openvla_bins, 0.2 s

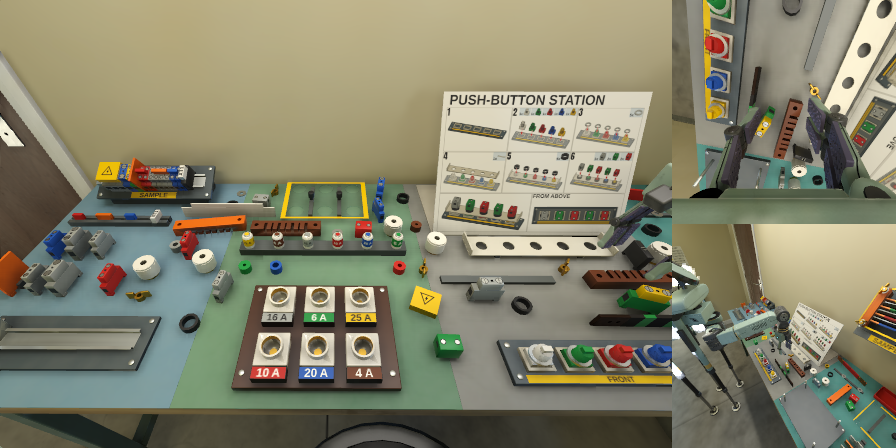R 482 47 478, -1 73 69, -25 -67 70, 59. Base. Camera 484, 0 -73 -69

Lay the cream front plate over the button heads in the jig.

110 102 156 127 143 142 125 128 128 128
